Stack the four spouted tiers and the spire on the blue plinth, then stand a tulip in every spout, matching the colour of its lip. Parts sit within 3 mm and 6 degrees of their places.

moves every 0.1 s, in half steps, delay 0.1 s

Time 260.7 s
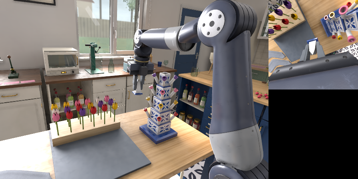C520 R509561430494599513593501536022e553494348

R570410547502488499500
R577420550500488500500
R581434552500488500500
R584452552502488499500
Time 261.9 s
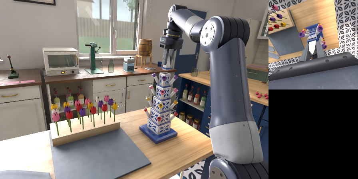C520 R543537451493599511585500552022e561500364

hold
R498498497
hold
hold
hold
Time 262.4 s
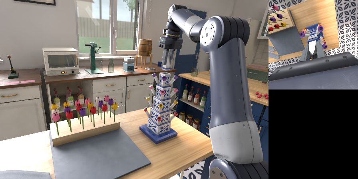C520 R543537451493599511585500552022e561500363

R502512496
R500526497502498499500
R500524497
R500518497
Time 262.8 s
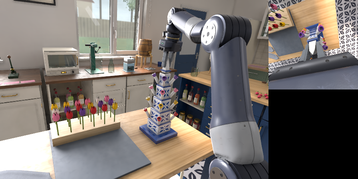C520 R543540451493599512585500553022e561499362

R502512499
R502510499
R500506497
hold
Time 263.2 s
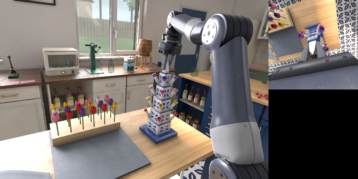C520 R543543451493599512585499553022e561499361

hold
R502498499
hold
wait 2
R500498497500500500516
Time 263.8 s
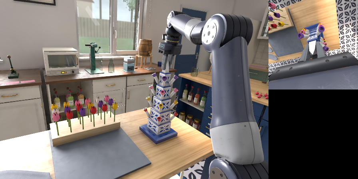C520 R543543451493599512585499553022e561499361

hold
hold
R502500499
hold
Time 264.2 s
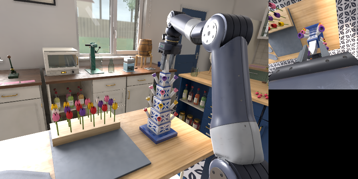C520 R543543451493599512585499553038e561499361

hold
R502482499
R502462499
R502444499
R498436501
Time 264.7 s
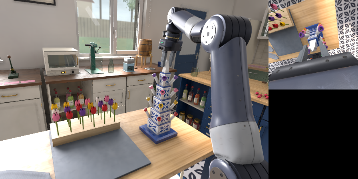C520 R543537451493599512585499553038e561499362

R489448506503498500500
R475470514504494499500
R452494523503486498500
R427514532505480496500
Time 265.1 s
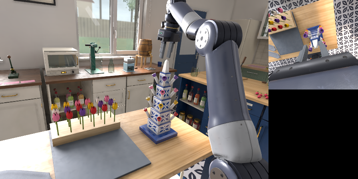C520 R539528453493599514583498555038e559502367

R411536524502478496500
R401552512498476497507
R403562498492476499500
R407568490489476498500
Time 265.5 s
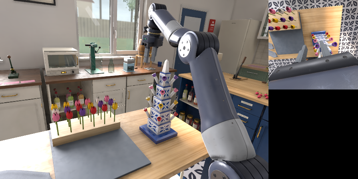C520 R519537457494599512572496569045e550510375

R409568488490476500500
R406570488492476503500
R410572490495476504500
R412572489497476502500
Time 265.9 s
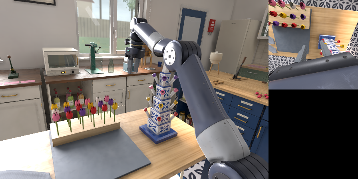C520 R498553455492600504559502581045e540517380

R415574486500478503500
R418576481501478504500
R422578476502478506500
R424580475506480508500
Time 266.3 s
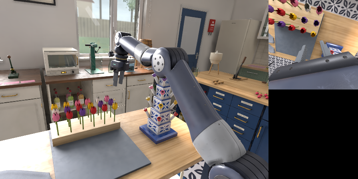C520 R479570452490599501543503590045e531523381

R434578475507482510500
R450572477509484508500
R471560484506490505500
R487540492502496503500
